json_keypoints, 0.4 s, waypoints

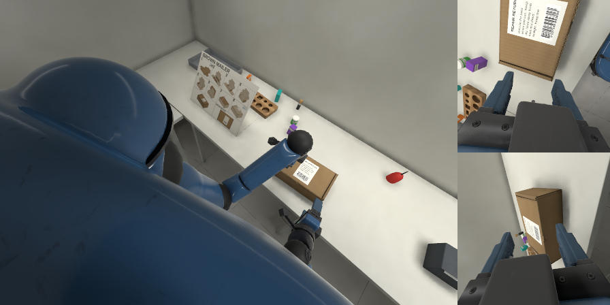R 405 -95 145, 88 3 -47, -47 -2 -88, 70. L 517 81 176, 32 1 -95, -95 -3 -32, 64. Base. Camera 79 45 841, 37 33 -87, 66 -75 0
{"right": {"points": [299.3, -99.0, 201.2, 426.3, -94.2, 184.6, 383.9, -95.8, 104.9]}, "left": {"points": [478.0, 79.8, 290.0, 476.7, 79.4, 162.9, 556.5, 82.3, 190.0]}, "base": [0.0, 0.0, 0.000]}

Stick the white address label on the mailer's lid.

{"right": {"points": [299.9, -98.8, 200.7, 427.0, -94.2, 184.1, 384.5, -95.7, 104.4]}, "left": {"points": [462.0, 102.0, 300.0, 467.8, 102.0, 173.0, 545.9, 104.8, 204.5]}, "base": [0.3, 0.2, 0.000]}
